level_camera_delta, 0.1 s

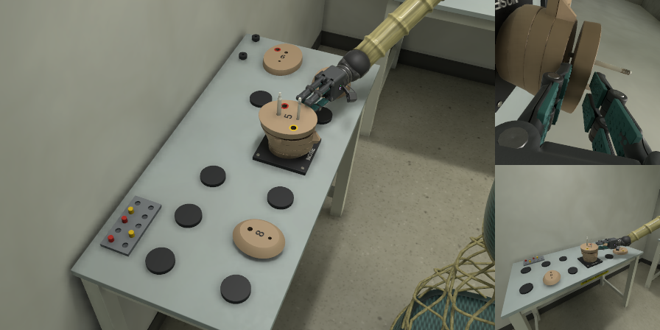R 171 1004 1176, -69 6 -72, -5 -100 -4, 26. Base. Camera 1932, 0 73 68, 100 0 0

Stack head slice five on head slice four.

R510498511506500495499 B500500500
